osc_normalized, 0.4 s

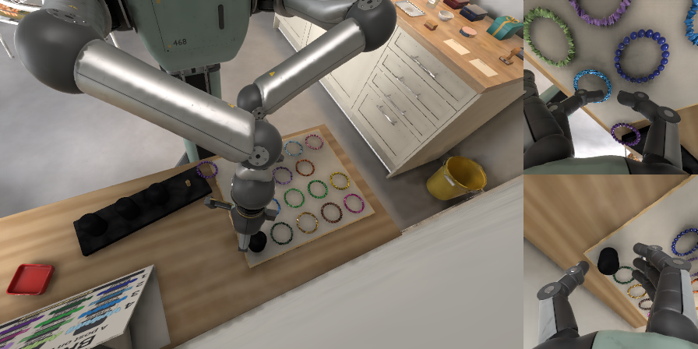R 618 -52 119, -1 -1 -100, -86 52 0, 66, tips 0 -42 145, 23 41 147, 0 41 147, -23 41 147. L 410 46 37, -12 5 -99, 76 -64 -12, 17, tips 0 18 129, 23 -102 129, 0 -16 130, -23 -103 129. Base. Camera 780 -141 713, -42 28 -86, 40 91 9

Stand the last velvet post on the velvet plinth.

[0.166, 0.128, -0.067, 0.000, -0.003, -0.117, -0.05, 0.000, 0.000, 0.000, 0.000, 0.000, 0.000, 0.000, 0.000, 0.000, 0.000, 0.000, 0.000, 0.070, 0.115, 0.001, 0.027, -0.031, -0.145, 0.74, 0.000, 0.000, 0.000, 0.000, 0.000, 0.000, 0.000, 0.000, 0.000, 0.000, 0.000, 0.000, 0.000, 0.000, 0.000]
